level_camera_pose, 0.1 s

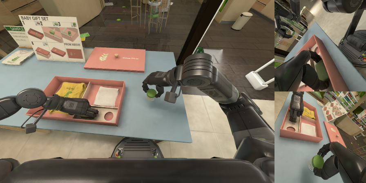R 70 374 236, 0 100 1, -79 -1 61, 40, tips 15 19 124, 24 73 125, 6 74 126, -10 43 56, -22 41 51. L -267 481 167, 2 99 15, -100 1 6, 69, tips 15 -3 124, 24 -87 126, 6 -87 126, -10 -43 56, -22 -42 51. Base. Head 0 52. Camera 515, 0 84 54, 100 0 0
R518593309500600501421499561040t500500500i500500500m500500500r500500500l500500500 L433620292502599515400501506069t500500500i500500500m500500500r500500500l500500500 B500500500 E500500

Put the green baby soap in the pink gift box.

R518593309500600501421499561025t500514497i499493499m500493498 L433620292502599515400501506072t500501500i500499500m500499500l501501500
